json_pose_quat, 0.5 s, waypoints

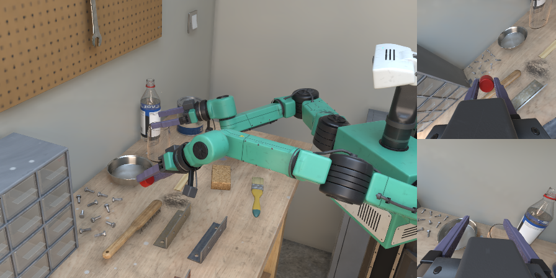R 473 -579 174, 81 -50 -33, -52 -85 1, 80. L 605 -238 183, 44 -61 -65, -89 -24 -38, 33. Camera 856 663 799, -37 -80 -47, -92 39 6
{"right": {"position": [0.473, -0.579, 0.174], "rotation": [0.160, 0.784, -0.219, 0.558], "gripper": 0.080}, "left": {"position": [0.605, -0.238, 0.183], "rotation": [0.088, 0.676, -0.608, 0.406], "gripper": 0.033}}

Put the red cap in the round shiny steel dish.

{"right": {"position": [0.510, -0.390, 0.179], "rotation": [0.209, 0.744, 0.012, 0.635]}, "left": {"gripper": 0.000}}
